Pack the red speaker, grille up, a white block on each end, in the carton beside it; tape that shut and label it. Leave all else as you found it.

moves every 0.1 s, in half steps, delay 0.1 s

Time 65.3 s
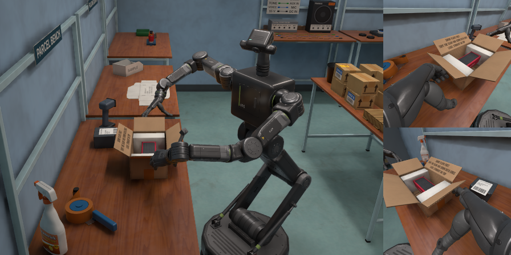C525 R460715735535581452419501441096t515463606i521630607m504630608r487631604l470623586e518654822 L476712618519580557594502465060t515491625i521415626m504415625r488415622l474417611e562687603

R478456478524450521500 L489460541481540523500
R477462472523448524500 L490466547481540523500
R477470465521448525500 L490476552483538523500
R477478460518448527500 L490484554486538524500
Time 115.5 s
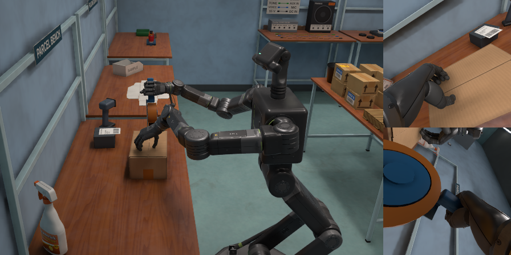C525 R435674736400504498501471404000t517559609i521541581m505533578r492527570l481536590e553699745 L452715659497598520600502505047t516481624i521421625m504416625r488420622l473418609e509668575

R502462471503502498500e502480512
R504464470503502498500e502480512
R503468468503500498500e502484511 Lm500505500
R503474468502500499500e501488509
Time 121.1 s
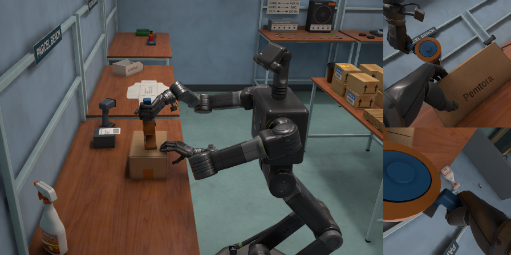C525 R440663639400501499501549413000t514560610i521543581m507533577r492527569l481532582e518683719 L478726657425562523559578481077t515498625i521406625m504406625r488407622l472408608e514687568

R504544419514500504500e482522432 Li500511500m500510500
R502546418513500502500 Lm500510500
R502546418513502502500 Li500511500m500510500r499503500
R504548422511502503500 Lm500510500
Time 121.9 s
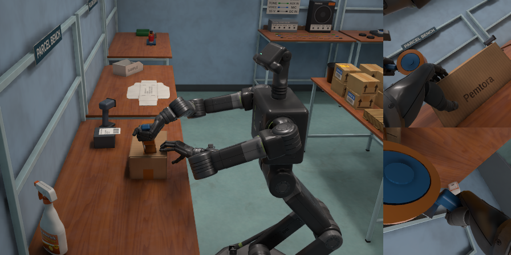C525 R441674609400500499501578438000t514560610i521543581m507533577r492527569l481533582e508679691 L477725657425562524559578481075t515498625i521408625m504408625r487409621l472408608e514687568

R503534434504502502500
R503530436502500503500 Lm500512500
R504528442501500502500
R503530450501500502500e503498457
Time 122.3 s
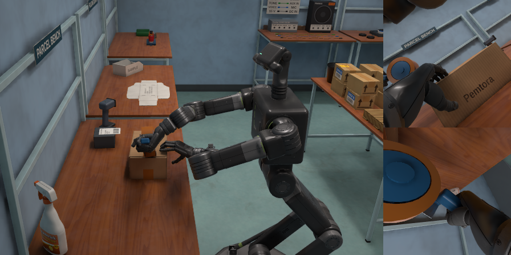C525 R442679596400499499499587450000t514560610i521543581m507533577r492527569l481533582e507677677 L477725657425562524559578481074t515498625i521408625m504408625r487409621l472408608e514687568

R501530462506500503500e499484466 Li499512501
R502530471513500502500l503499496e497472471 Lm500512500r501501500
R503538477514500501500l503499495e498472473
R502536483515500498500e500472479 Li500512500
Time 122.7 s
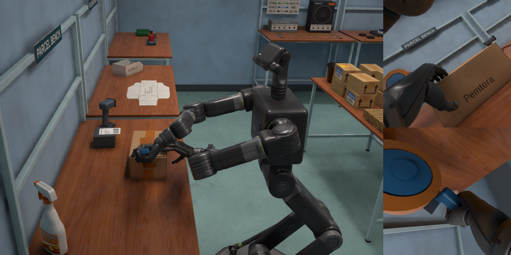C525 R443686587400497499498589454000t514561610i521544581m508534577r492527569l482531581e507675670 L477725657425562524559579481074t515498625i521409626m504408625r487410621l472408608e513687568

R501536490515500498500e499476482 Li500512500r500499500
R501532497513500499500m502500493e500486484 Lm500512499
R502524508
R502512515506500499500
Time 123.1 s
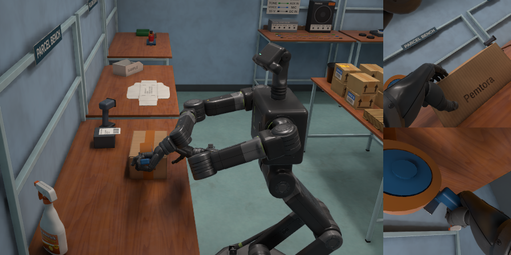C525 R443694585400497499497593462000t514561610i521544581m508534577r492527569l482531580e507671666 L477725657425562524559579481074t515498625i521409625m504409625r488409621l472408608e513687568

R500504523
R500500523 Li499512500
R499498519505500497500
hold
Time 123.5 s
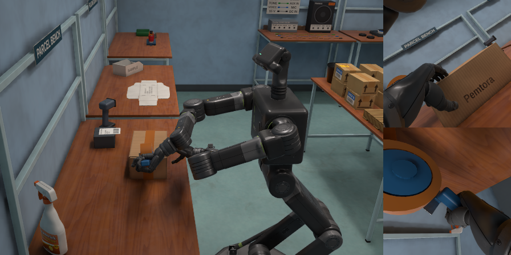C525 R442696588400497499497593464000t515561610i521544581m508534577r492527569l482531580e507672669 L477725657425562524559579481073t515498625i521409625m504409625r488409621l472408608e513687568

hold
R501496502504500500500
hold
R501496502
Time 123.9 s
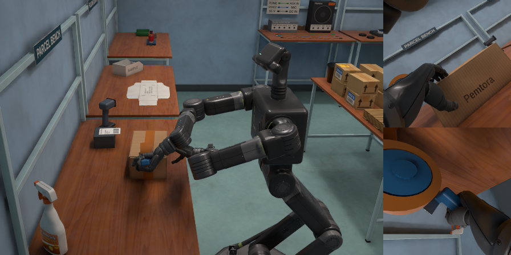C525 R442696589400497499498594465000t514561610i521544581m508534577r492527569l482531580e506672670 L477725657425562524559579481073t515498625i521409625m504409625r488409621l472408608e513687568

R500494504
R500492507
R499490510
R498492508
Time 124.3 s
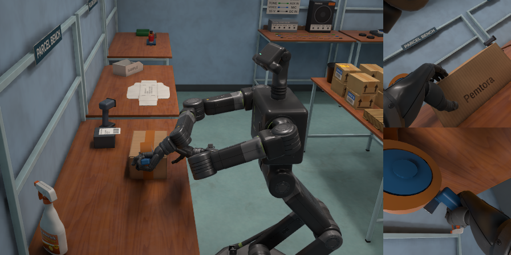C525 R442695590400497499498593465000t514561610i521544581m508534577r492527569l482531580e506671670 L477725657425562524559579481073t515498625i521409625m504409625r488409621l472408608e513687568

hold
R500496504 Li500511501
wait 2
R500500507 Lm499512500
R500506512 Li499512500
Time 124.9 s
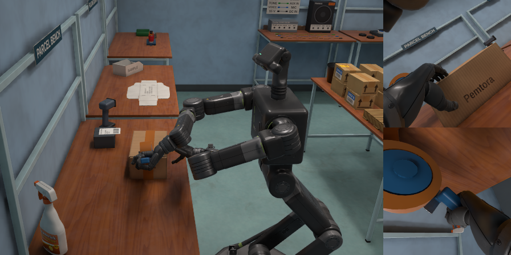C525 R442695590400497499497593464000t514561610i521544581m508534577r492527569l482531579e506671671 L477725657425562524559579481074t515498625i521409626m504409625r488409621l472408608e513687568

R500514512503498498500
R500518512
R500504521495498499500 Lm500513499
R499484531486498499500
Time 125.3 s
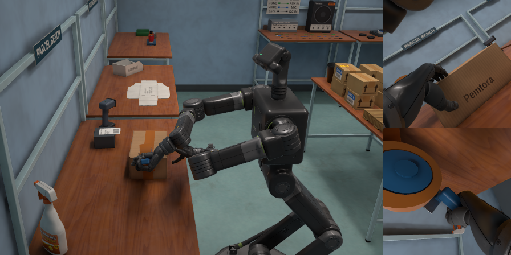C525 R442697591400497499498593462000t514561610i521544581m508534577r492527569l482531579e506673672 L477725657425562524559579481074t515498625i521409625m504409625r488409621l472408608e513687568

R498458545473498497500 Li500512500
R497442555466498497500
R498436561461498497500
R499440563461498497500
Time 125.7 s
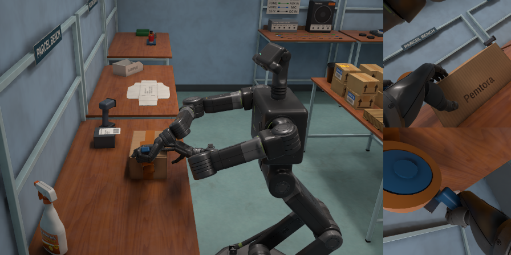C525 R441690600400498500499582443000t514561610i521544581m508534577r492527569l482531579e506674684 L477725657425562524559579481073t515498625i521409625m504409625r488409621l472408608e513687568

R497446564459500496500
R498452561461500497500
R499468542476500498500
hold
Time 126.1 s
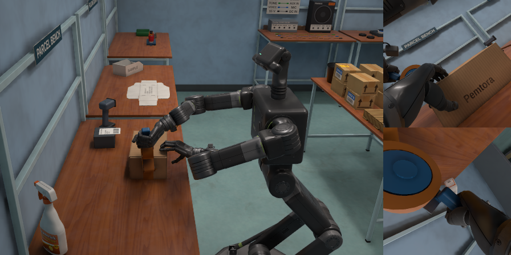C525 R441680612400500500500562422000t514561610i521544581m508534577r492527569l482531579e509677700 L477725657425562524559579481073t515498625i521410625m504409625r488409621l472408608e513687568

R500496500
hold
R502496499 Li500511501
hold
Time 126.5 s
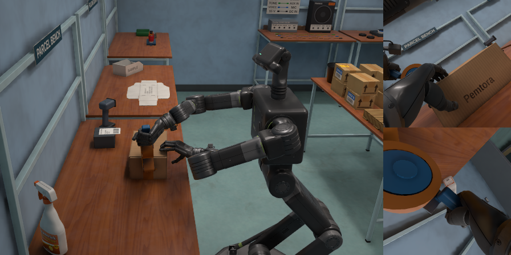C525 R441679613400500500500561421000t514561610i521544581m508534577r492527569l482531579e510678702 L477725657425562524559579481073t515498625i521409625m504409625r488409621l472408608e513687568

R502494496 L502512496t500503500i500507501m501509500r500496500l500497499
R500488479 L512490493t500509500i500502502m501502501r500491500l500492497
R495476459 L522466483t500513498i500494501m501495501r500489500l500489495
R476460447 L536454450t500515496i500486498m500486499r500484497l500490495
R462452446501500497500 L541452414497498495500t500517493i500479493m500476494r500482494l500488493e507488415
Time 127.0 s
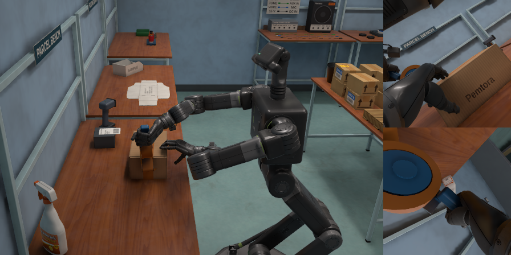C525 R439677608400500500500561421000t514561610i521544581m508534577r492527569l482531579e508676699 L480722655427564523561577480087t515508624i521405627m505407626r488398622l473400605e513686566

R468464465 L532462392487494489500t502517491i500478489m500476490r500482491l500487490e511480402
R488484484 L512466389473488481500t501517489i500482488m500482489r500484489l498486488e507458411
L491470397456484472500t498510493i500486490m500488492e501430433
R503496505 L478472402446482462500t499505496m500493495e498416448
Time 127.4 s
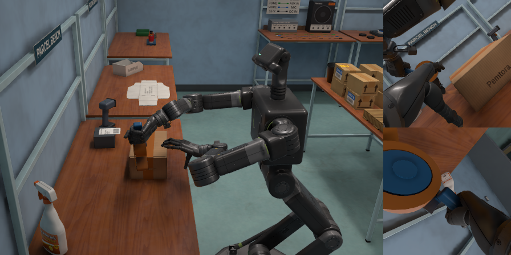C525 R434671602400500500500561421000t514561610i521544581m508534577r492527569l482531579e506671691 L484715634432572511569568475096t517530613i521380615m504379615r488376610l472386595e514681550

L480472405442484455500t499501498e500412452
L492472405443490449500l499496496e506414455
L509472407449498446500e514416453
L522472409453504442500l499496496
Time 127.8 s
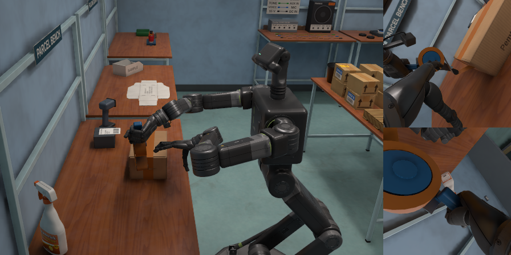C525 R434671603400500500500561420000t514561610i521544581m508534577r492527569l482531579e506671691 L482711613457587475587532462096t515533610i521374611m504374612r488373608l471382591e514664539

L535474416460512438500l499496496
L542472425467520434500
L552472433477528432500
R503498501501502497500 L559472443487534434500
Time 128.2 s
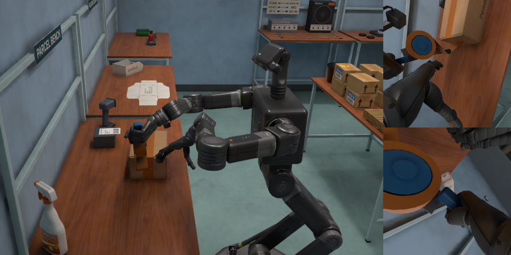C525 R434671602400500500500561420000t514561610i521544581m508534577r492527569l482531579e506671691 L489706596490588454586484451096t515532610i521374611m504374612r488373608l470378587e519651529

R506502494497508486500 L564472452496540437500
R513510486491516473500 L566474462505544440500
R528524484486524460500 L567472468515550445500
R541538491483528454500 L565474477525552451500
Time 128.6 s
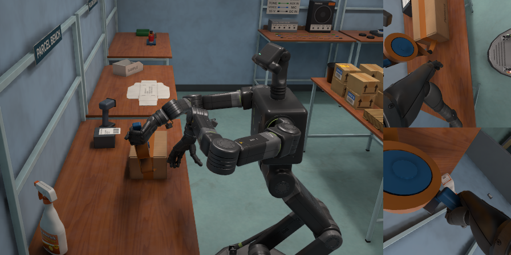C525 R435674601401512507501557418000t514561610i521544581m508534577r492527569l482531579e506671688 L502700587514587452555453431096t515532610i521374611m504374612r488373608l470378587e527648519

R548544495483530450500 L563474482533552458500
R549544497483530450500 L561474490539552464500
R549544497483530450500 L558474492544552472500e545528458
R549548497482530448500 L556476493550554478500e547526461
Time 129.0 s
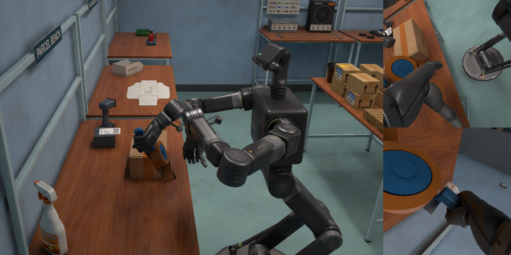C525 R444684600413544522500545411000t514561610i521544581m508534577r492527569l482531579e506674680 L514695584523591466514463408096t515532610i521374611m504374612r488373608l470378587e535652509

R547548498482530448500 L554476494554552485500e550532462
R546546499480530449500 L548476495553546488500e543532471
R546548499480530449500 L531486498535528493500
R546548499482530448500 L513494502517512497500
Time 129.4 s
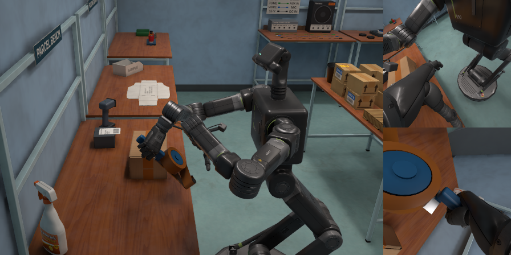C525 R454695599437572529495533406000t514561610i521544581m508534577r492527569l482531579e507678675 L524691583525597492480497402096t515532610i521374611m504374612r488373608l470378587e545658502

R546548499482530448500
R544550500482530448500e513532495 L502500503
R545550502479530447500e507524508
R544550500479530447500e508524514
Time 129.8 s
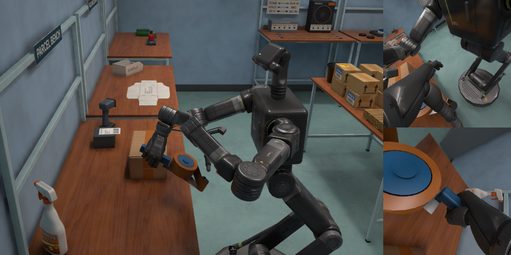C525 R464707599471592528485524404000t514561610i521544581m508534577r492527569l482531579e510685673 L524691583525597495477501403096t515532610i521374611m504374612r488373608l470378587e546659501

R543550503480530449500e513534511
R540546502482528453500
R527530503487518466500
hold
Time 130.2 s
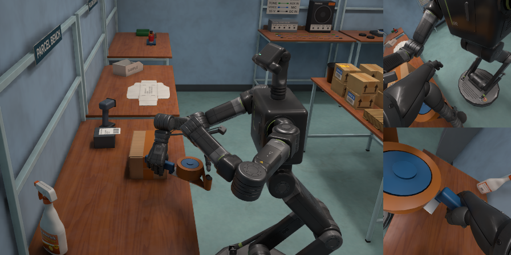C525 R473717598505598518473518406000t514561610i521544581m508534577r492527569l482531579e512691675 L524691583525597495477500403096t515532610i521374611m504374612r488373608l470378587e546659501

R503496501
R503494501498500497500
hold
hold
hold
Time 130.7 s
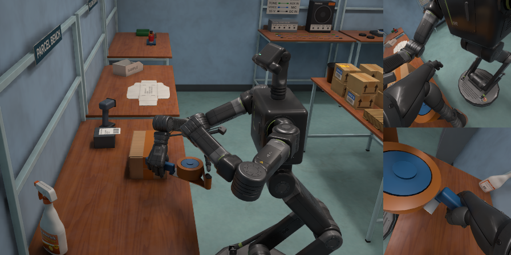C525 R474718598509598516472518406000t514561610i521544581m508534577r492527569l482531579e513693675 L524691583525597494477500403096t515532610i521374611m504374612r488373608l470378587e546660501

R502496503
R503498505 L503498505
R503498505
L503498505
hold
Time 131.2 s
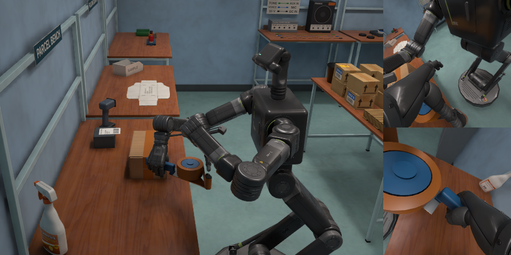C525 R474718599509598516472518406000t514561610i521544581m508534577r492527569l482531579e513693676 L524691584525597494477500403096t515532610i521374611m504374612r488373608l470378587e546660501

hold
hold
B506502496
B519506488
L498498501 B534510479
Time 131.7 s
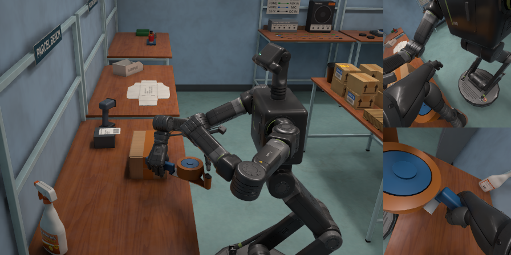C525 R473718599509598516471518406000t514561610i521544581m508534577r492527569l482531579e512693676 L524691584524597494477500403096t515532610i521374611m504374612r488373608l470378587e545660501

R490502499498500497500 B545513472
B550514469
R495498503 L497500502499502498500 B548513470
R505492504 B540511475
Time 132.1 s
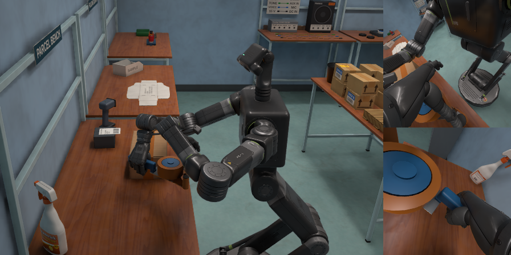C525 R451719603510598515464517408000t514561610i521544581m508534577r492527569l482531579e500694676 L500691583525597492469500405096t515532610i521374611m504374612r488373608l470378587e519660500

B527508483
R514490504 L514494504 B499500500
B483494511
R517488502 B480493513
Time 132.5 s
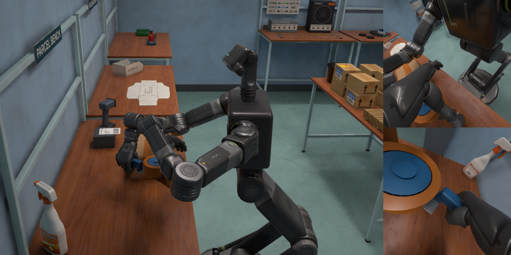C525 R442720605512598514461518410000t514561610i521544581m508534577r492527569l482531579e491694678 L490692584525596491465500406096t515532610i521374611m504374612r488373608l470378587e502659500

hold
hold
hold
hold
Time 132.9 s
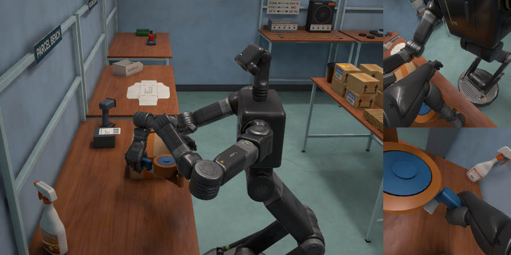C525 R449718605510598514462517409000t514561610i521544581m508534577r492527569l482531579e495693677 L498691584524597491467500406096t515532610i521374611m504374612r488373608l470378587e510660500

hold
hold
hold
L504498502
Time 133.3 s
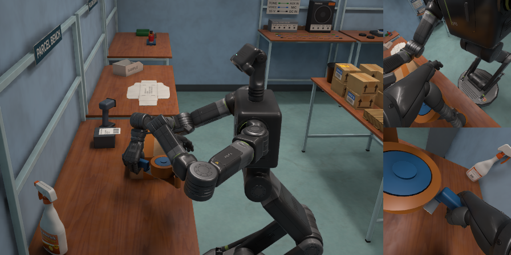C525 R448718604510598514463517409000t514561610i521544581m508534577r492527569l482531579e495694677 L497691584524597491467500406096t515532610i521374611m504374612r488373608l470378587e509660500

hold
hold
hold
hold
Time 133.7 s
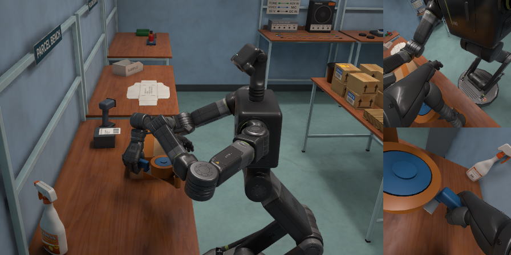C525 R448718604510598514463517409000t514561610i521544581m508534577r492527569l482531579e495694677 L497691584525597491467500406096t515532610i521374611m504374612r488373608l470378587e510660500

hold
hold
hold
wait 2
R499494503 L499496503
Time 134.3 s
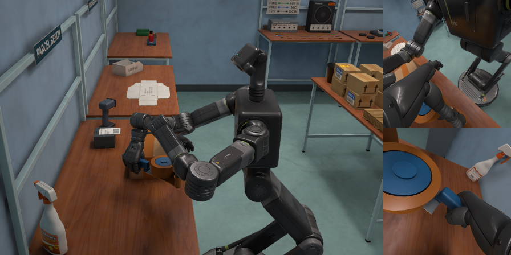C525 R448718604510598514463517409000t514561610i521544581m508534577r492527569l482531579e495694677 L497691584524597491467500406096t515532610i521374611m504374612r488373608l470378587e510660500

R482494505498502497500 L480496505500502500500
R467492507496504498500 L460496507500504500500
R470492508496504498500 L465498507
hold
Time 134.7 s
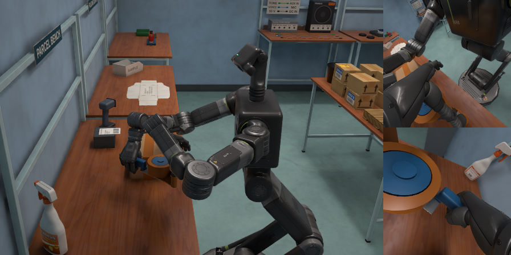C525 R444718605511598514461517409000t514561610i521544581m508534577r492527569l482531579e494692676 L492691585525597491465500406096t515532610i521374611m504374612r488373608l470378587e507660502

R501494502
hold
hold
hold
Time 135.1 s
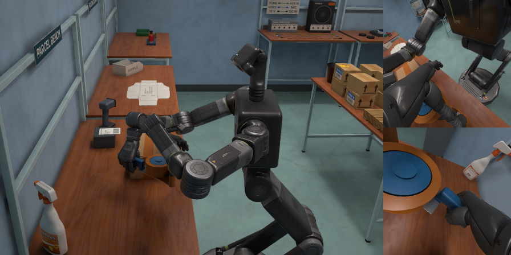C525 R443718605511599513461516409000t514561610i521544581m508534577r492527569l482531579e494691676 L491691585524597491465500406096t515532610i521374611m504374612r488373608l470378587e506660503

hold
L499498503
hold
hold
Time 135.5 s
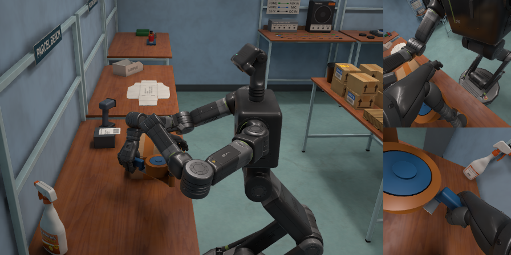C525 R443718605511599513461516409000t514561610i521544581m508534577r492527569l482531579e494691676 L491691585524597491465500406096t515532610i521374611m504374612r488373608l470378587e506660503

hold
L485514511t500496503i500504503m500504503r500504504l501503504
L467528519t500494504m500503501
L456536523498498501500t500500501i500502502m500502502r500502501l501502502
L456532523t500497502i500502501m500501500r500501501l501501501
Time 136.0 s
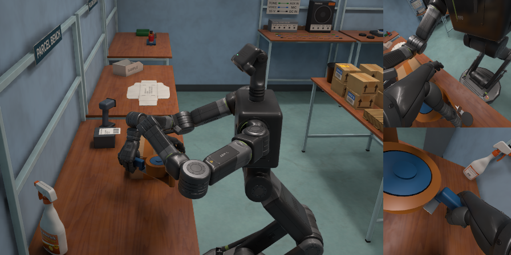C525 R443718605511599513461516410000t514561610i521544581m508534577r492527569l482531579e494691676 L486695587525597491465500406096t515528613i521378613m504377614r488377611l471381590e504661505

L461526520t500488506i500508504m500505502
L464516518t500499501i500501501m499500500
L467508514t500495503i500504502m500502501e481500523
L469504513t500507496i500496498m500498500e481496523
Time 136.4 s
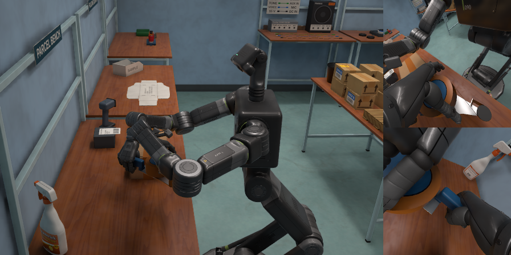C525 R443718605511599513461516409000t514561610i521544581m508534577r492527569l482531579e494691676 L478700590524597491466500406096t515523616i521381616m504379615r488377612l471381591e499664511

L469500513t500501500i500501500m500501501
L473500513t500504497i500497498m500499500
L483498510t500502499i500498499
hold
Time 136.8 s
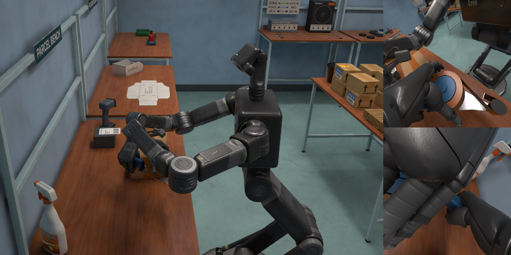C525 R443718605511599513461516410000t514561610i521544581m508534577r492527569l482531579e494691676 L472700593524597491466499406096t515527614i521380615m504379615r488377612l471381591e496663515

hold
hold
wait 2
Lt500497502i500503502m500502502r500505503l500502502
Lt500495503i500505503m500504503r500507504l500504504
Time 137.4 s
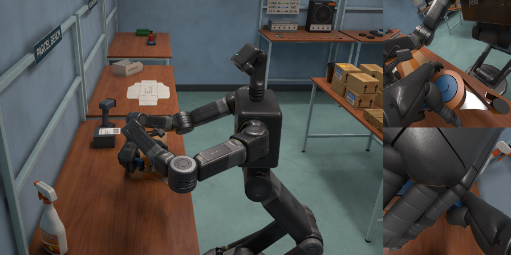C525 R443718605511599513461516409000t514561610i521544581m508534577r492527569l482531579e494691676 L472700593524597491466499406096t515528614i521378614m504378615r488377612l471381591e495664516

Li500505504m500505504r500506504l500504504
Li500504503m500505504r500505503l500505504
Lt500499501i500504503m500505503r500505503l500505504
Lt500498501i500506503m500505503r499505503l500505504
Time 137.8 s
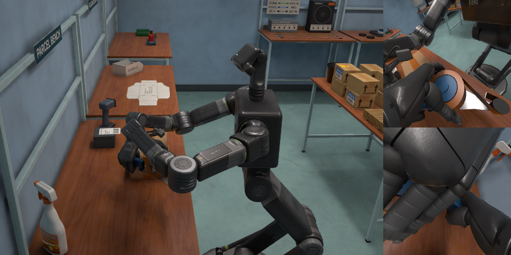C525 R443718605511599513461516409000t514561610i521544581m508534577r492527569l482531579e494691676 L472700593524597491466499406096t515523617i521384618m504383619r488384616l472386596e495664516

Lt500497501i500505503m500505503r499504503l500505504
Lt500496502i500505503m500505503r500504503
Lt500497502m500505502r500505502l500506504
Lt500497502i500505503m500505502r500506501l500506504
